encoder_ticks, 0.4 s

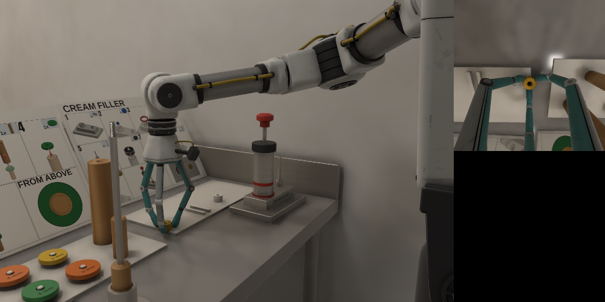R joints 66 42 -83 95 71 -82 -9, 593 -220 21, 0 0 -100, 46 89 0, 28, tips 0 -19 200, 18 10 200, -18 10 200. Torso joints 459. Base. Camera 1 391 371, 56 -80 -22, -82 -57 0
2794,2528,1104,3129,2851,1113,1940,28,0,-19,200,18,10,200,-18,10,200,459,0,0,2048

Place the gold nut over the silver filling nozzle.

2794,2529,1104,3130,2851,1113,1941,10,0,-11,197,9,5,197,-8,4,197,459,0,0,2048
